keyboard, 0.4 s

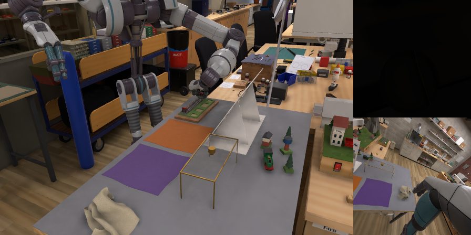R -433 252 926, 0 100 0, 59 0 -80, 119, tips 21 -14 152, 30 130 154, 6 130 155. L 128 600 1547, 28 82 51, 88 0 -48, 19, tips 22 -31 153, 23 -84 154, 9 -56 78. Base. Camera 1506, -1 44 90, 100 3 0

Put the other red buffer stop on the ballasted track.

L> a2 f4 s1 x15
